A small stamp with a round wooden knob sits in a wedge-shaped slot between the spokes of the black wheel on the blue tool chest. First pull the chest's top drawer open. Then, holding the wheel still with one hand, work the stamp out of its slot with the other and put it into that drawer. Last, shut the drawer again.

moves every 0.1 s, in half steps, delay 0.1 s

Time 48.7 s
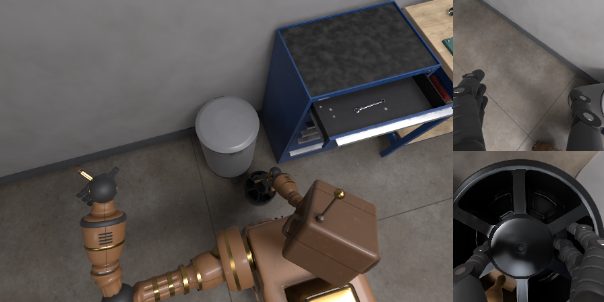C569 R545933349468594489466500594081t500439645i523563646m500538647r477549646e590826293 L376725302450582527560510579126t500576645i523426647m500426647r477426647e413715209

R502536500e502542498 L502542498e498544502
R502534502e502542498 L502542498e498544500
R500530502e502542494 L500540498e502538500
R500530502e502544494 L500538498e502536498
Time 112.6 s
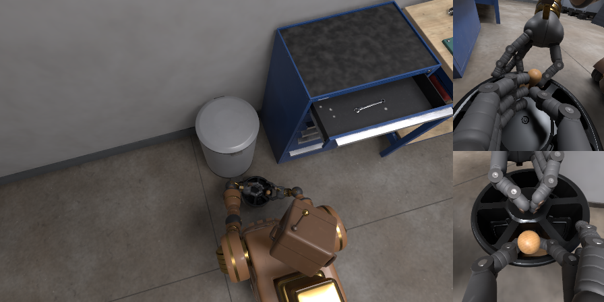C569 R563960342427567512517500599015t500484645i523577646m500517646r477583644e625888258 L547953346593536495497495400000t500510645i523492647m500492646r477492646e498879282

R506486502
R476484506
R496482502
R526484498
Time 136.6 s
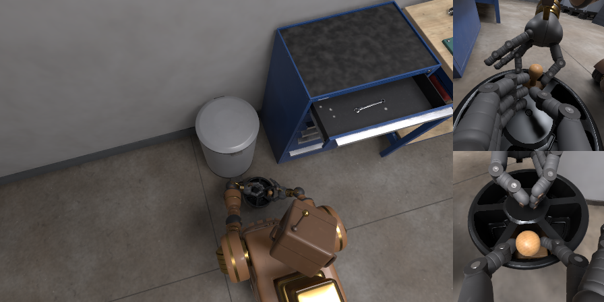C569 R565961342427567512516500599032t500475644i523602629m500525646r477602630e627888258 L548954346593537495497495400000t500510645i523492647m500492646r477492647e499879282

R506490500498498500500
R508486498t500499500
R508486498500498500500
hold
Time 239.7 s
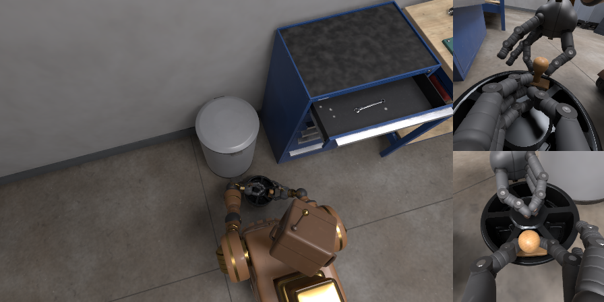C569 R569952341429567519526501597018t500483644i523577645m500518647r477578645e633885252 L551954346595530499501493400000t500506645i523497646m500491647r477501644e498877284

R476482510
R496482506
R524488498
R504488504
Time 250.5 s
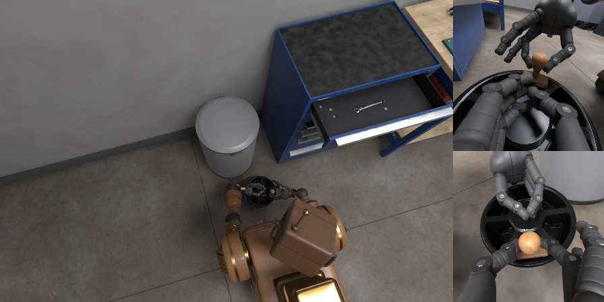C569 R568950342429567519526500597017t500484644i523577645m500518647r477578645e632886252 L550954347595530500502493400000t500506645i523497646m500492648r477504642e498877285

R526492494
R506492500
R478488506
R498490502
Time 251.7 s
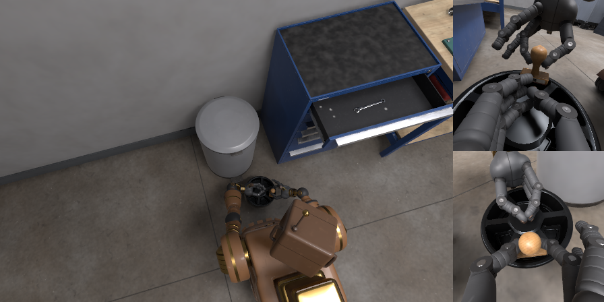C569 R567948342428567520526500596015t500484643i523577645m500517647r477578645e632886252 L551954346595530499501493400000t500506645i523497646m500492648r477502643e498877285

R530506488
R506514494t500525487i500500501m500459474
R470512506t500519491i500498501m500466482r500497501
R492506502t500514495i500496502m500475488r500496502
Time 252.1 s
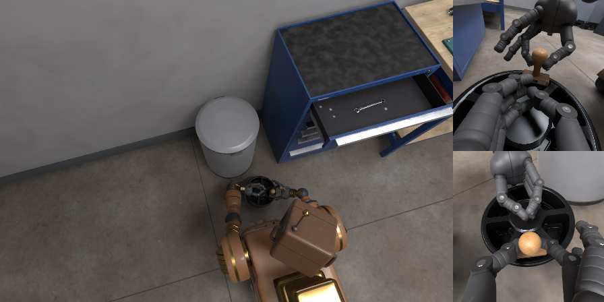C569 R567950342428567519526500596015t500484643i523577645m500517647r477577645e631886252 L551954346595530499501493400000t500506645i523497646m500492648r477502643e498877285

R530502492t500512496i500497501m500477490r500498501
R508500498i500499500m500478490
R472500508i500502499r500502499
R494500502m500479490
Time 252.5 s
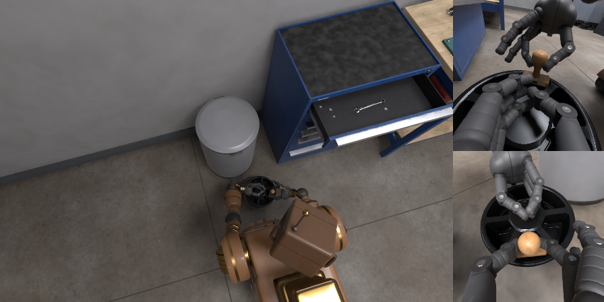C569 R567950342428567519526500596017t500483644i523575646m500517647r477575646e631886252 L551954346595530499501493400000t500506645i523497646m500492648r477502643e498877285

R530500492
R508500496
R470500508
R492500502
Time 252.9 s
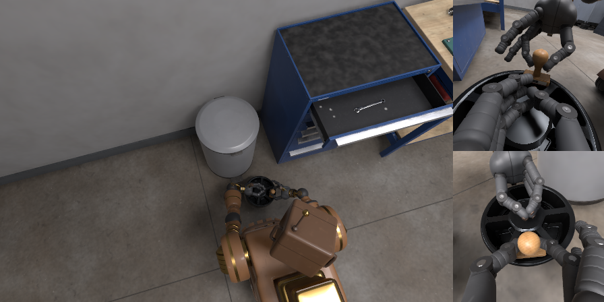C569 R567950342428567519526500596016t500483644i523576645m500517646r477577645e631886252 L551954346595530499501493400000t500506645i523497646m500492648r477502643e498877285

R530500492 Lm500503499
R508500498t500514494i500501500m500480491r500501500
R470500508m500480492
R492500502
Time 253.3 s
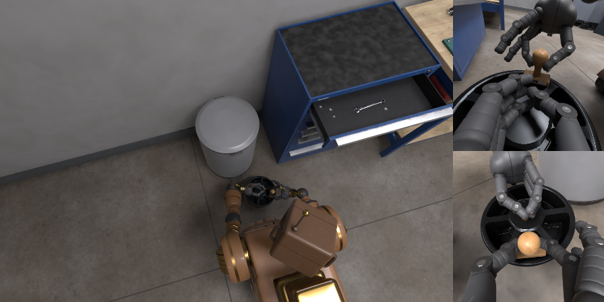C569 R567950342428567519526500596016t500483644i523578645m500517646r477578645e631886252 L551954346595530499501493400000t500506645i523497646m500492648r477502643e498877285

R530500492
R508500498
R470500508
R492500502
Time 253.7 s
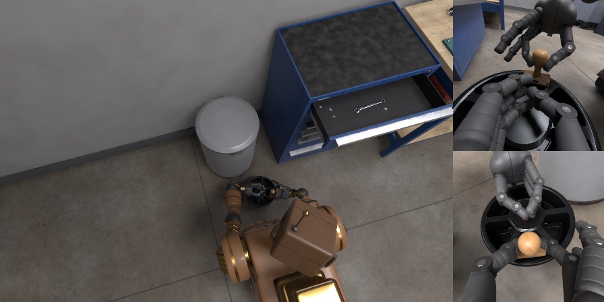C569 R567950342428567519526500596016t500483644i523578645m500517646r477578645e631886252 L551954346595530499501493400000t500506645i523497646m500492648r477502643e498877285

R530500494
R508500498
R470498508
R492500502
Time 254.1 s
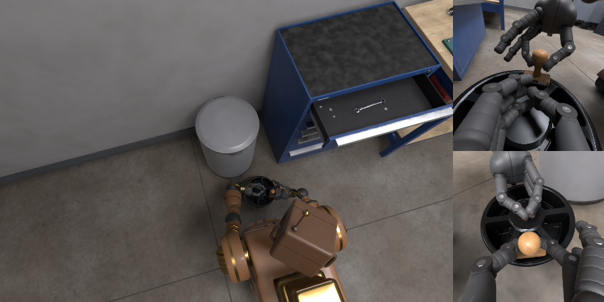C569 R567950342428567519526500596016t500483644i523578645m500517646r477578645e631886252 L551954346595530499501493400000t500506645i523497646m500492648r477502643e498877285

R532500492
R522500494
R490500504
R484500504
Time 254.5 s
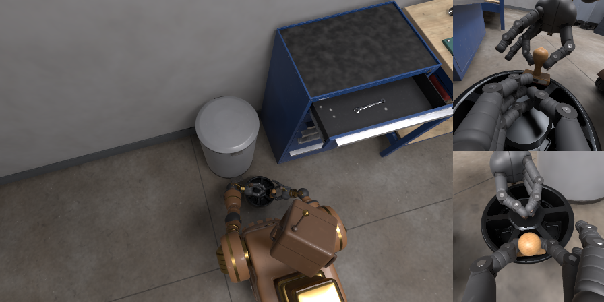C569 R569950342428567519526500596016t500483644i523578645m500517646r477578645e634885252 L551954346595530499501493400000t500506645i523497646m500492648r477502643e498877285

hold
R498500500
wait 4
R500502502
hold
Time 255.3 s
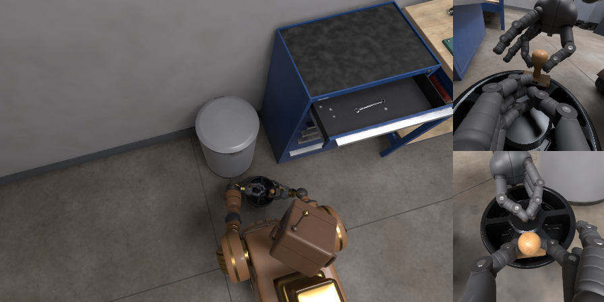C569 R568950342428567519526500596016t500483644i523578645m500517646r477578645e633885252 L551954346595530499501493400000t500506645i523497646m500492648r477502643e498877285

R500502500
hold
hold
R500492500t500511495m500484494
R500486500t500509496m500487495
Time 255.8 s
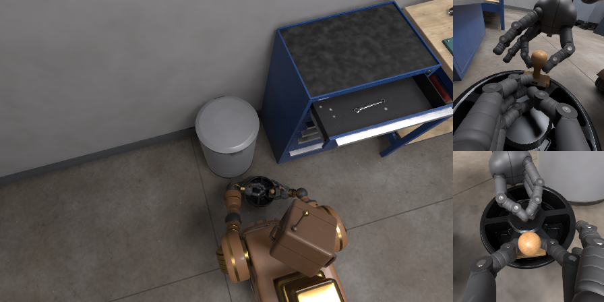C569 R568950342428567519526500596016t500483644i523578645m500517646r477578645e633885252 L551954346595530499501493400000t500506645i523497646m500492648r477502643e498877285

R500482500m500489496
R500480500t500507497m500490497
R500472500t500506498m500490497
R500460500m500491497
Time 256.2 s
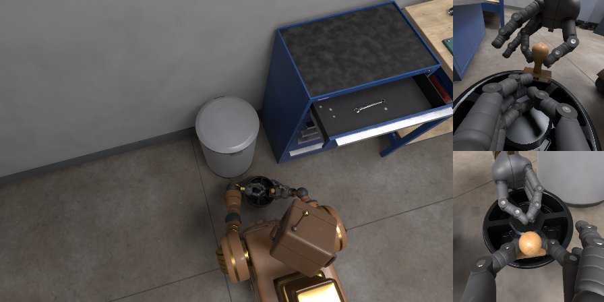C569 R568946342428567519526500596017t500484644i523578645m500518647r477578645e635885251 L551954346595530499501493400000t500506645i523497646m500492648r477502643e498877285

R500456500t500505498
R500458500m500491497
R500474500
Rm500492497
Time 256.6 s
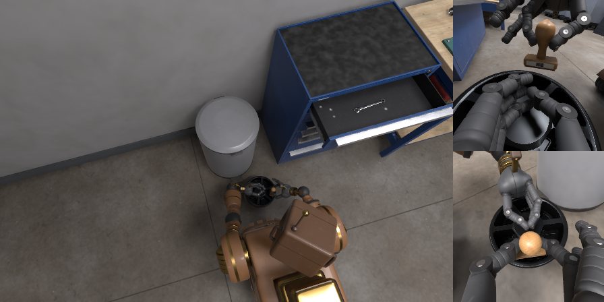C569 R568937342429567519526500596017t500483644i523578645m500518647r477578645e638884250 L551954346595530499501493400000t500506645i523497646m500492648r477502643e498877285

Ri500501499r500501499 Lt500497499m500504498
Rt500505499
R500496500i500502499m500492498 L496510494
R500478500r500501500 L486500492t500498499
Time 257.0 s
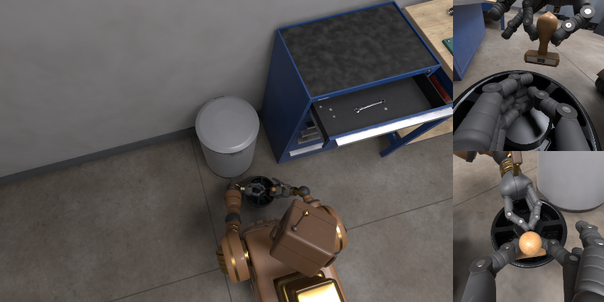C569 R568936342428567519526500596018t500483644i523578645m500518647r477578645e638884251 L551954346595530499501493400000t500506645i523497646m500492647r477502643e498877284

R500456502 L474486488t500499499i500499500m500503499r500494503
R500440504500502500500 L466474488t500515505i500483505m500487504r500480506
R498434508502506498500 L464466490t500547507i500462507m500463506r500455507
R498432518502510498500 L452462486t500563502i500442503m500440501r500438502
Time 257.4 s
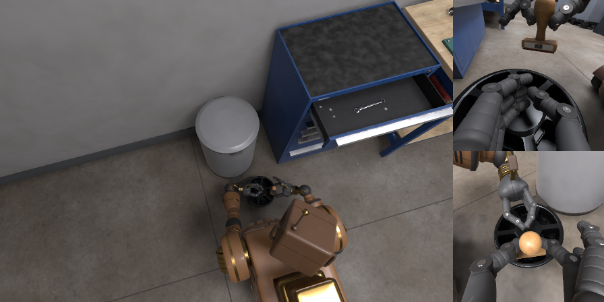C569 R568926342429567520528500596018t500483644i523580644m500519647r477579645e642882251 L545950344595531499502493400008t500511647i523489649m500486649r477490649e498883274

R496430530502514496500t500504498r500501499 L438458484t500558496m500453498r500444496
R494430540502518494500 L426460487502500502500i500463494m500466493
R494432546502522492500 L420464489506502506500i500479495
R494434548502522492500 L410472489512504516500i500488496
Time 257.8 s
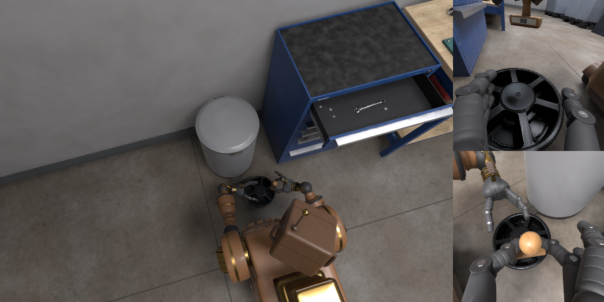C569 R567911350435570530539497592018t500483644i523580644m500518647r477580644e640884256 L531942341594533500502495400122t500571647i523434650m500431649r477429648e492886265

R494434548504524492500t500505498m500491497 L404480491516504522500
R494434548504524492500m500492497 L404486491518504526500t500501499
R494436546502522492500 L404490491520504528500
R496446540502520494500m500491497 L406490493520504530500
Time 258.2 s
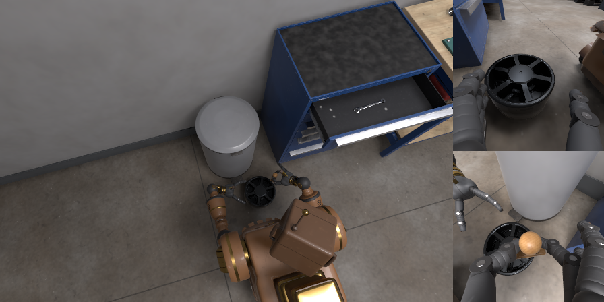C569 R566897361445572542554493584018t500483644i523580644m500518647r477580644e628888265 L510938339587549502499507400126t500575645i523426647m500426647r477426647e482888257

R496460530502516496500m500492498 L406490493520504530500
R498478516 L406490493520504530500
L406490493520504530500
L410492493518504528500
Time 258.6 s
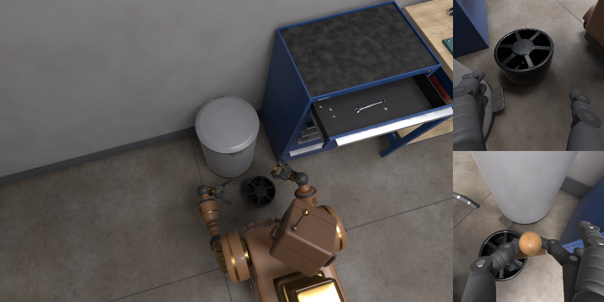C569 R566890366451573547561491578018t500483644i523580644m500518647r477580644e622890269 L489936338574567509493521403126t500575645i523426647m500426647r477426647e471887251

L414492495518504528500
R500500500 L430492495514504522500
L450494494510502516500
L474498496506500510500
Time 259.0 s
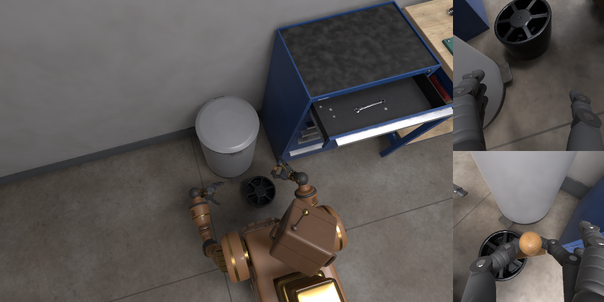C569 R566890366451573547561491579018t500483644i523580644m500518647r477580644e622890269 L472935337561578516485531406126t500575645i523426647m500426647r477426647e463884245

L492500500
hold
hold
hold
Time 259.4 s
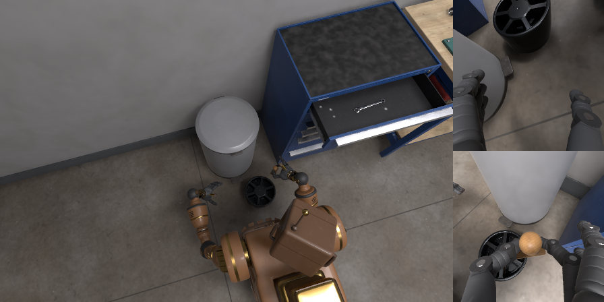C569 R566890366451573547561491579018t500483644i523580644m500518647r477580644e622890269 L469935336559579517484532407126t500575645i523426647m500426647r477426647e462884245

R500496500 L500496500
R500490500e494492498 L500490500e500490500
R500482500e494482496 L500484500e500482500
R500476500e496476496 L500478500e500476500
R500472500500500500500e498472498 L500472500e500472500
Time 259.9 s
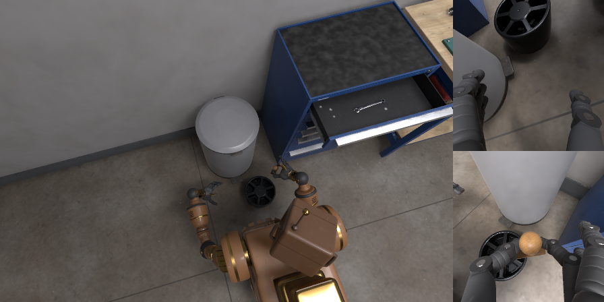C569 R566887366451573547561491578018t500483644i523580644m500518647r477580644e621886269 L469932336559579517484532407126t500575645i523426647m500426647r477426647e462881245

R500466500e498466498 L500464500e500464500
R500458498e500460498 L500458500e500460500
R500454498e500458502 L500454500e498458500
R502448500e500460506 L500448498e496458498
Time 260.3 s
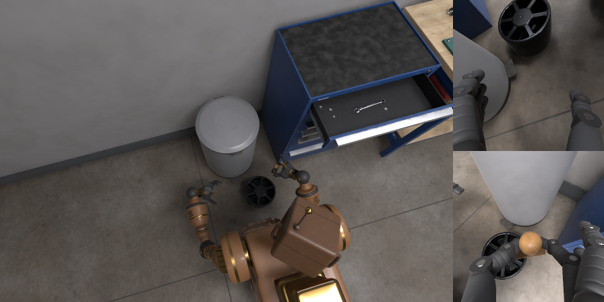C569 R566879366451573547561491578018t500483644i523580644m500518647r477580644e621878269 L469924336559579517484532407126t500575645i523426647m500426647r477426647e462873245

R502450500e500460506 L500452498e498458498
R500456500e498460502 L500456500e500458500
R500460500e498460498 L500460500e500458502
R500460500e498458498 L500460500e500458502
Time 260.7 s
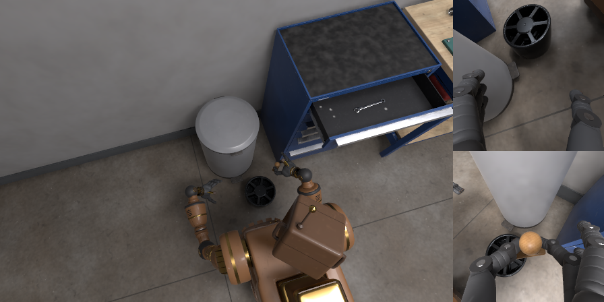C569 R566869366451573547561491578018t500483644i523580644m500518647r477580644e621869270 L469913336558579517484532407126t500575645i523426647m500426647r477426647e462864245

R500456500e500458500 L500456500e500458500
R500458500e500458500 L500458500e500458500
R500458500e500458500 L500460500e500458500
R500458500e500458500 L500458500e500458500
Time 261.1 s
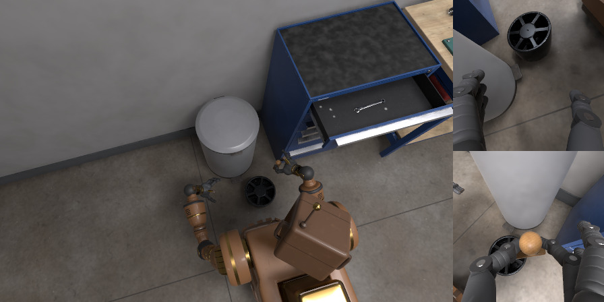C569 R566860366451573547561491578018t500483644i523580644m500518647r477580644e621860270 L469904336559579517484532407126t500575645i523426647m500426647r477426647e462854245

R500458500e498458498 L500458500e500458500
R500456500e500458500 L500456500e500458500
R500458500e500458498 L500458500e500458500
R502456500e500458500 L500456500e500458500
